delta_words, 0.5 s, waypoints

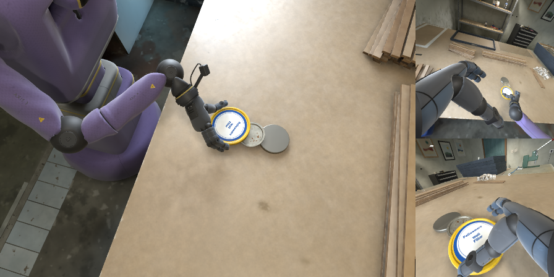R 43 752 346, 76 65 -3, -2 -3 -100, 83, tips 25 -26 96, 26 105 98, 7 105 98. L -58 387 691, -14 63 -77, -97 -24 -2, 83, tips 17 11 104, 26 -92 107, 7 -92 107. Camera 776, 0 92 38, 100 0 0

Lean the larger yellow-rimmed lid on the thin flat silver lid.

R left 20 up 56 near 20 tipaway 0t493495495i500508494m500508494 L right 0
